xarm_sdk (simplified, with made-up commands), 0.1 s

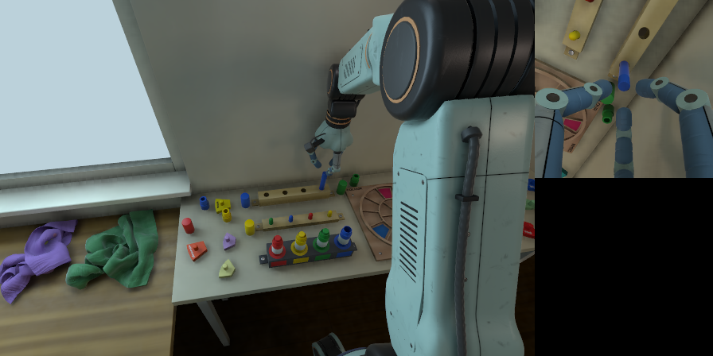R 428 -224 135, 0 0 -100, 94 -33 -1, 29, tips 0 -22 146, 20 11 147, -19 11 147. Base. Camera 44 173 661, 59 -32 -74, -47 -88 0
arm.set_servo_cartesian([427.9, -224.1, 135.2, -179.7, -0.2, 70.6])
arm.set_gripper_position(173)
arm.move_thumb(0.0, -22.4, 146.3)
arm.move_index(19.6, 11.1, 146.7)
arm.move_middle(-19.5, 11.3, 146.7)
base.move(0.0, 0.0, 0.0)

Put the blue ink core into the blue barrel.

arm.set_servo_cartesian([427.9, -224.1, 128.2, -179.7, -0.2, 70.6])
arm.set_gripper_position(177)
arm.move_thumb(0.0, -21.9, 146.2)
arm.move_index(19.8, 11.1, 146.7)
arm.move_middle(-19.9, 11.5, 146.7)
base.move(-0.1, 0.1, 0.0)
